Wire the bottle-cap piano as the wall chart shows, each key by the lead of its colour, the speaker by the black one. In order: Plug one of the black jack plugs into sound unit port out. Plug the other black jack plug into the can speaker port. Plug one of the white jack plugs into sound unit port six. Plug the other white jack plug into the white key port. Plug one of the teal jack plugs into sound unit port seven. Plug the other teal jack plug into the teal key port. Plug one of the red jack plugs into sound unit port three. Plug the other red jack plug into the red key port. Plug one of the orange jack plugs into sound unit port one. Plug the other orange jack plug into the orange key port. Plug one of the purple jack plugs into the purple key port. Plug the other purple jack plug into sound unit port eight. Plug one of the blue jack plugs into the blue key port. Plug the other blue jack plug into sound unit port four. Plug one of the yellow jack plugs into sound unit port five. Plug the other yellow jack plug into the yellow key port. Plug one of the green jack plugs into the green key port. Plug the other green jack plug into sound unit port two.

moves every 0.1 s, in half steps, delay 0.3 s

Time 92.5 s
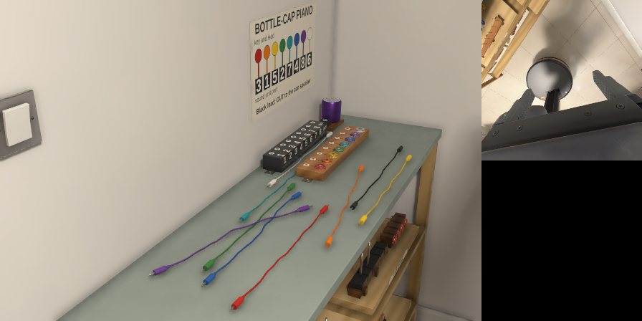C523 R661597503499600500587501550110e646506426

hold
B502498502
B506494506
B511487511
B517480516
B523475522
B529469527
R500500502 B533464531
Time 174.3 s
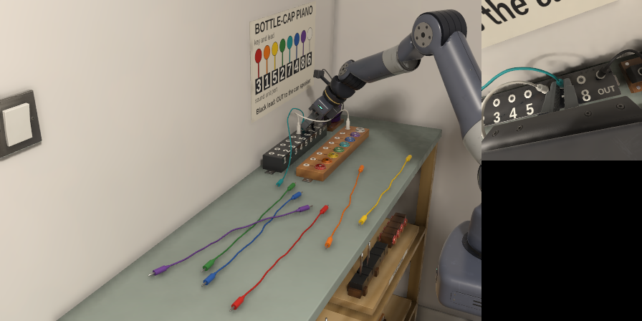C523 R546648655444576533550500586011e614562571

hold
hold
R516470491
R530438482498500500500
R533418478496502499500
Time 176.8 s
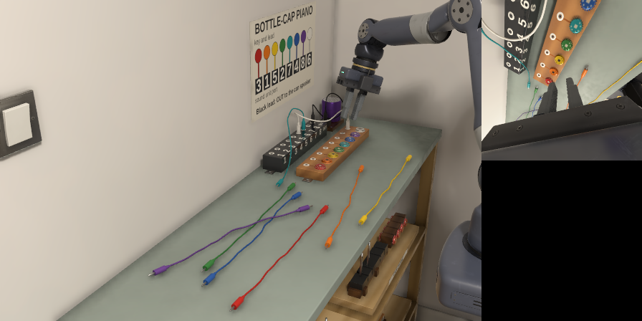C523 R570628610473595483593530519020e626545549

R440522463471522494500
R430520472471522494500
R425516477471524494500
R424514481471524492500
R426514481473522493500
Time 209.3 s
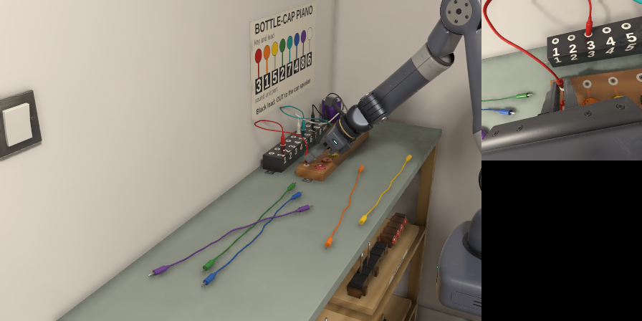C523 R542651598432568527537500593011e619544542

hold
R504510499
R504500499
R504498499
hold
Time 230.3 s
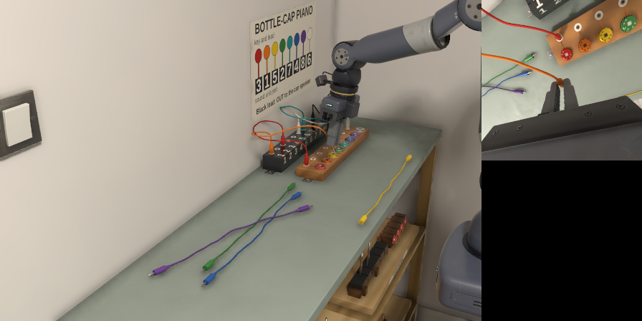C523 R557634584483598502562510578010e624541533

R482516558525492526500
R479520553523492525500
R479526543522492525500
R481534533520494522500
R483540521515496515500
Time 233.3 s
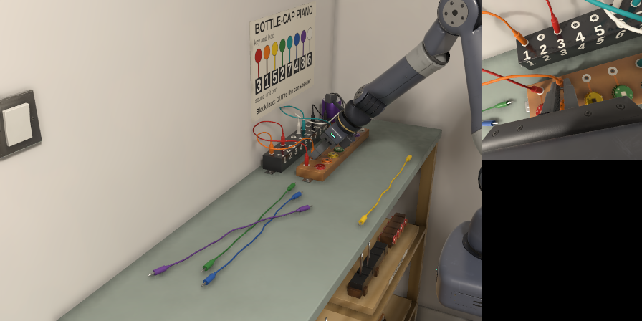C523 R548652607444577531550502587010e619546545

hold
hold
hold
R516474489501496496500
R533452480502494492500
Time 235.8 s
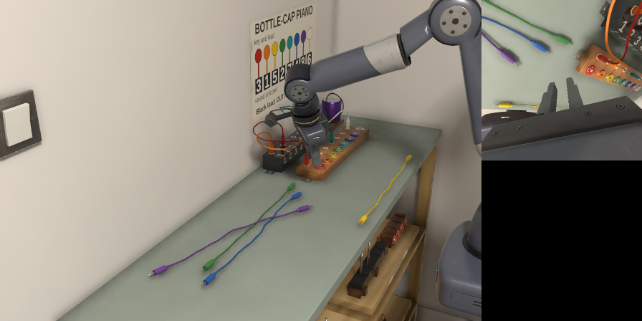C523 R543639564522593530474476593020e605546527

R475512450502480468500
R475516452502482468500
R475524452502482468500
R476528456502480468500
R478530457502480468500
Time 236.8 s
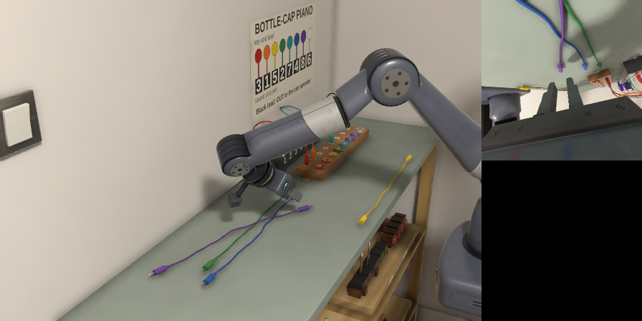C523 R529649537557565550434500575020e572571513

R505500503
R516514513500498500500
R528528524
R529532526500498500500
R524530523
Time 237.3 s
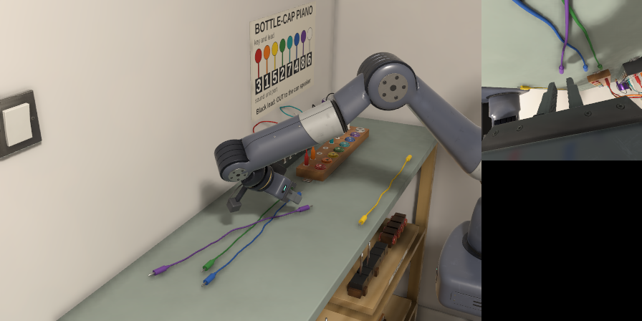C523 R529650537557564551434500575020e571573512

R519528518500498502500
R516524513
R509512506
hold
R502500500500500500480
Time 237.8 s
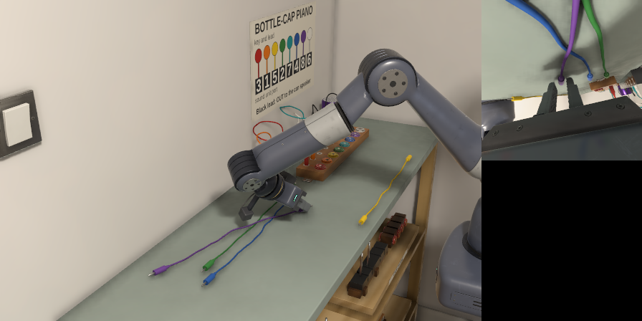C523 R535659543556564552432500574020e571572515

hold
hold
hold
hold
hold
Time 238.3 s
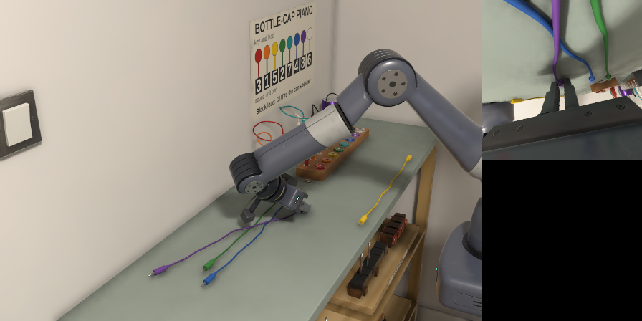C523 R536660544557564552432500574011e571572515

R516472511499504506500
R533446521498506512500
R551440529498510518500
R565450533498514522500
R577464542497514524500
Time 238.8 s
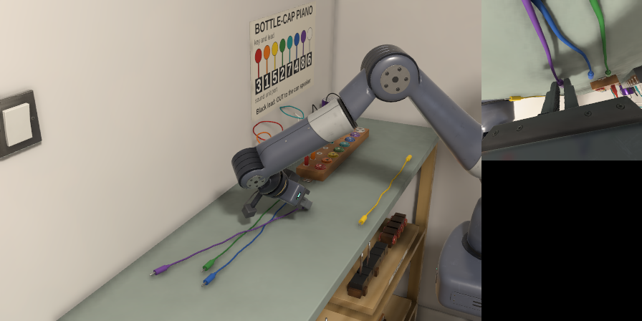C523 R538656545556566551434499575011e573570516

R584476548497514524500
R588482550497514524500
R588484550497514524500
R588484550497514524500
R589484553497516524500
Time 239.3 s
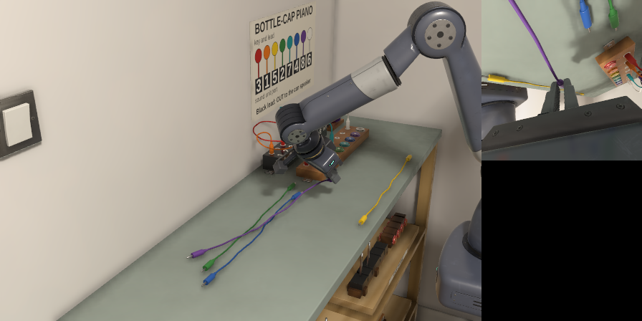C523 R557646557546578542445488583011e595551522

R589486553497516524500
R588486550499514524500
R588484550500514522500
R587484552498514522500
R585484552497514524500
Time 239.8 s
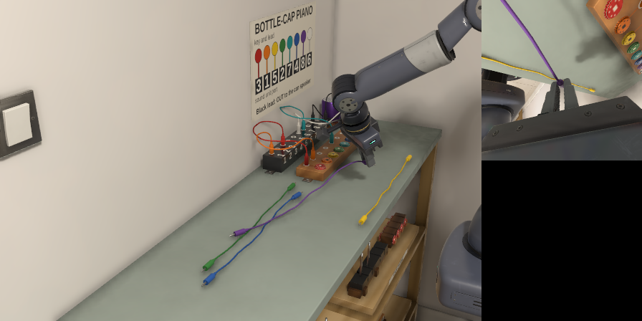C523 R581642571531589534462479590011e622540524

R587484552499514524500
R587484552500516522500
R585484552498516522500
R585484554498514522500
R585484554498514522500
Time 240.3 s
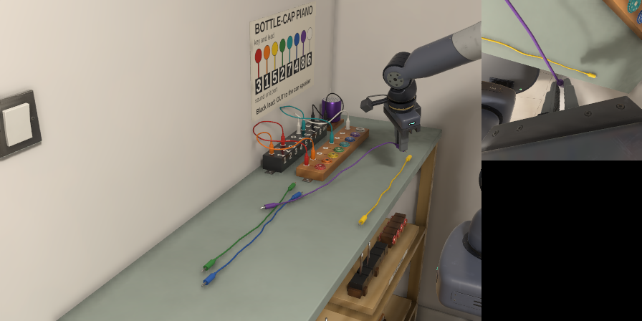C523 R604638586514595529480474595011e642537517

R581484555497514524500
R572486555497514524500
R545490558498514522500
R514494562498514522500
R476500569499516524500
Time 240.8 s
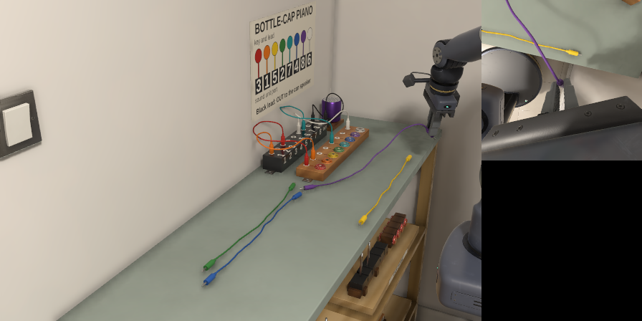C523 R627634601495597525500475597011e644537513

R445504572499516524500
R424506572497514524500
R416506573499514526500
R416506571499514526500
R416508571499514524500
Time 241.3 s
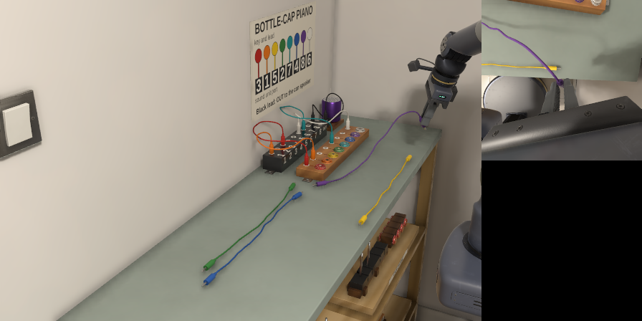C523 R623633619478594524519480596011e642538528

R414508572499514524500
R414506572499514526500
R416506573499516526500
R418508571499516526500
R426516563499514524500
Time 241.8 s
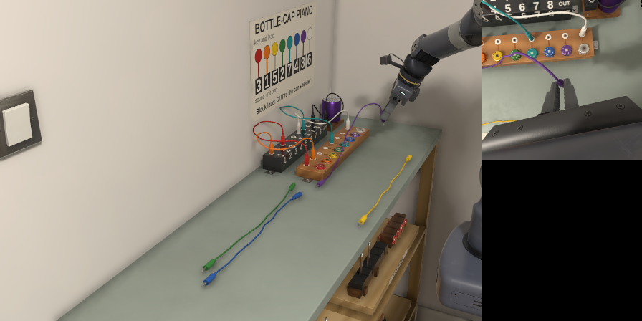C523 R600635639460588526535488593011e638543548

R437528551500512520500
R452540535499508516500
R469542520500504510500
R486528509501502506500
hold
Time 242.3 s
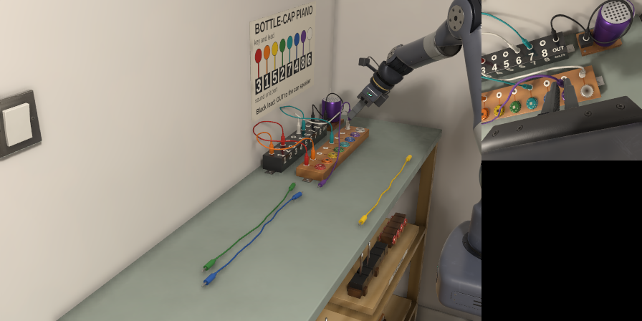C523 R580641655446579530548499587011e631552565

hold
hold
hold
hold
hold
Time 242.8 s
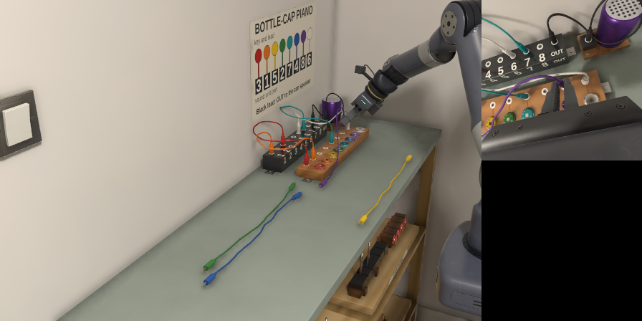C523 R577646657444577531550501587011e629556570

R498498498
hold
hold
hold
R509472486
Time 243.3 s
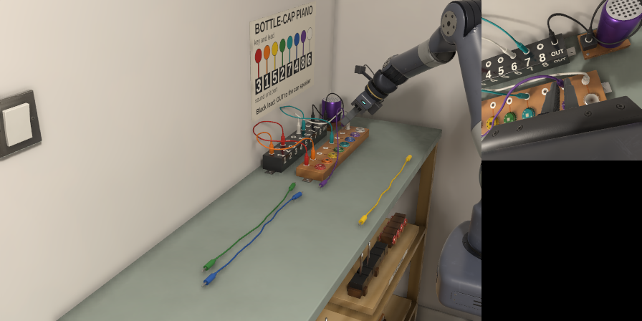C523 R577646657444577531550501587011e629556569

R518446471
R529440455
R537452440
R543464429
R546476426
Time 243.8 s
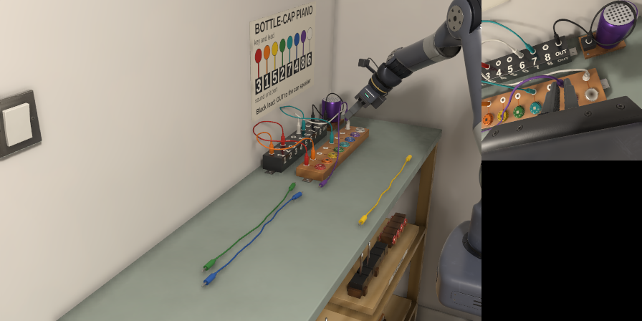C523 R579638653444576531550501587011e631553565

R539488438
R524496462
R502506502
R480512539
R465518564
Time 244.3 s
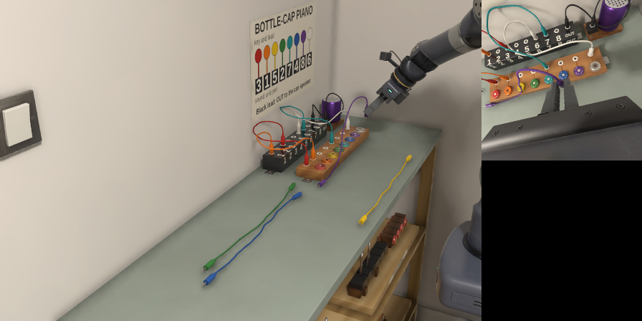C523 R590631636444576532550501587011e637543547

R456522577
R455530571
R462538558
R472544537
R482544521
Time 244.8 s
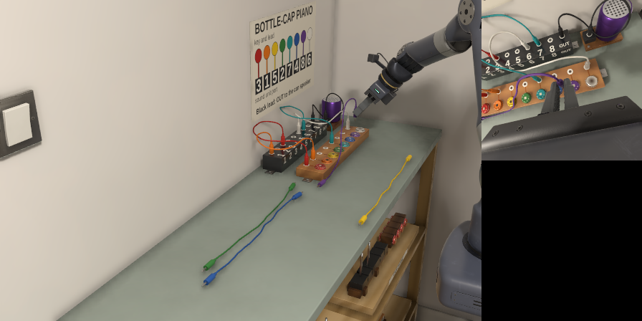C523 R583636650444577530549501587011e634548558

R492526509
R498508502
hold
hold
R500502498502502498500
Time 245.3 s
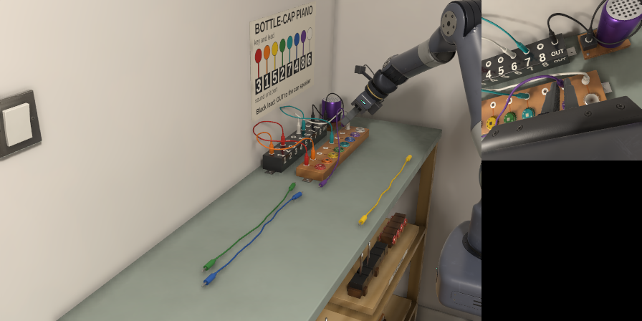C523 R577646657444577531549501587011e629556569

R500508498504502499500
R500512498
R500514500
R500520500
R500526498
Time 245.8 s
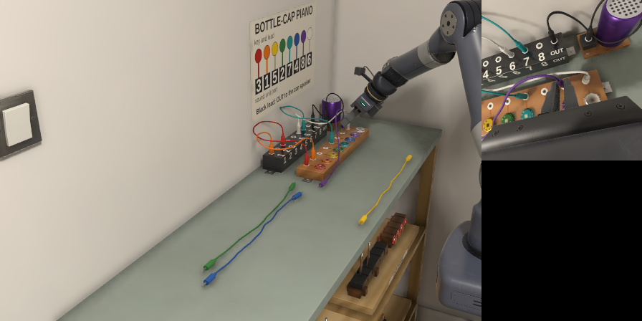C523 R577647657444576533550499586011e629556569

R500530498
R500528498
R500526498
hold
R500508498
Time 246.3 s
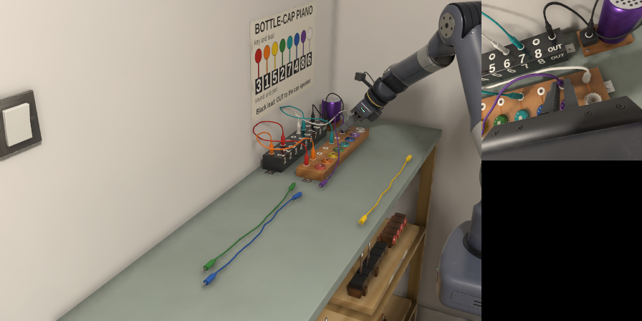C523 R577651657444575534550499586011e628557571

R500498498
R500496498
hold
hold
R500496498500500500510
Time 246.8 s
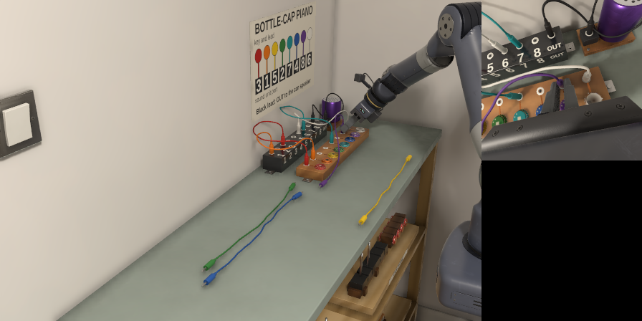C523 R577652657444576533550499586011e628558571

hold
hold
hold
R502500498
hold
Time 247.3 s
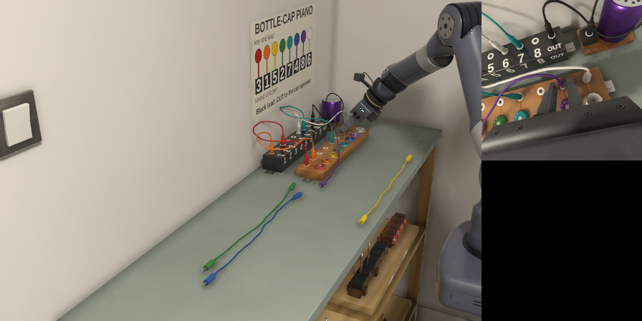C523 R577651657445576533550499586021e628558571

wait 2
R516476489498502500500
R531452480494508499495
R537440479490514498500
R535442478486520497492
R527448477482526496500
R518454471480528496500
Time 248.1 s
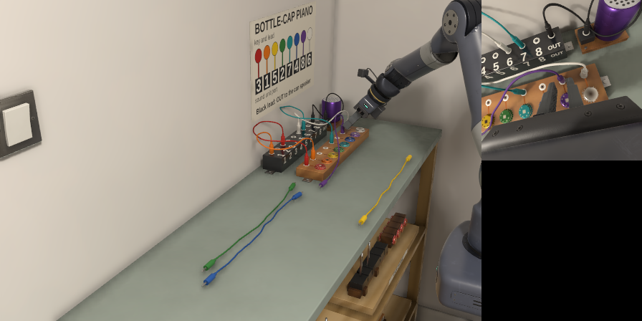C523 R580646655446577533553501585020e630554567

R503470464478530496500
R491484455478530496500
R478496447479530494500
R470502439478530496500
R466506438480530496500
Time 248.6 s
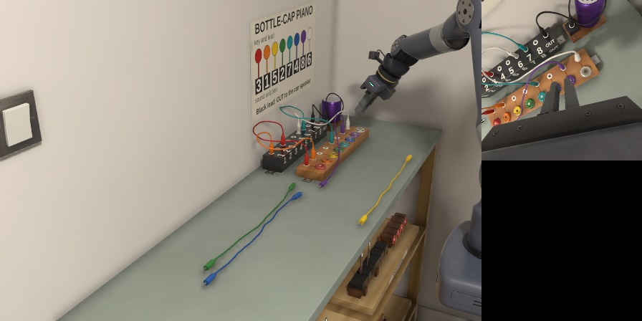C523 R586634648456584531572512569012e632547556

R468506438480530496500
R466506436478530496500
R468506436478530496500
R466506436478530496500
R466506438478530496500
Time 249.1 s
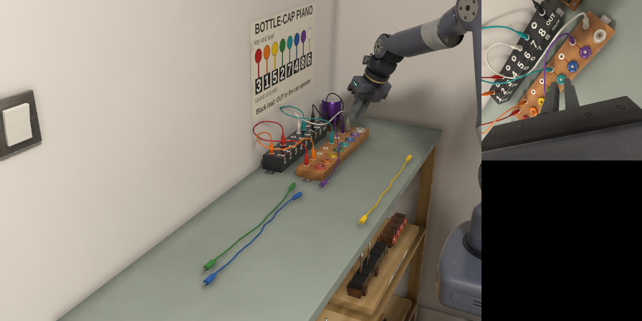C523 R578634632469592525588519543012e629544548

R466506438478530498500
R466506438478530498500
R466506436478530496500
R466506436478530496500
R466506436478530496500
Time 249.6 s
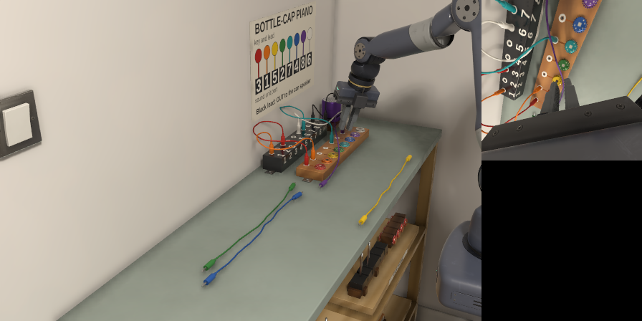C523 R569636614478597513597520512012e625543543

R466506438480530496500
R466508438478530498500
R468512438478530498500
R467520440480530496500
R467524440478530496500
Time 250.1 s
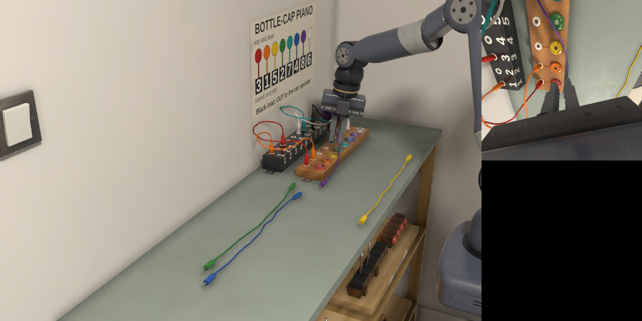C523 R560638596485599499597514480012e620544541

R469526443478528498500
R470524447480526498500
R480514465488518498500
R494504489
hold
